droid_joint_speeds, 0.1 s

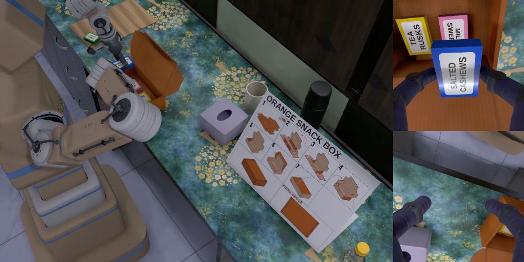R joints 137 36 -102 141 -70 25 86, 289 -209 960, 13 5 -99, -37 93 -1, 63, tips 0 -40 146, 0 39 147. L joints 133 7 -109 111 -66 21 107, 373 98 953, 20 1 -98, -6 100 0, 45, tips 0 30 146, 0 -31 146. Torso joints 412. Base. Camera 49 -988 2006, 30 52 -80, 86 -51 0

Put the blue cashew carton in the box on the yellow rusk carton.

[0.01, 0.00, 0.00, 0.00, 0.00, 0.01, 0.00, 0.50, 0.000, 0.000, 0.000, 0.000, 0.000, 0.000, -0.17, -0.76, -0.01, -0.72, 0.03, 0.03, 0.02, 0.76, 0.000, 0.000, 0.000, 0.000, 0.000, 0.000, -0.002, 0.000, 0.000, 0.00]
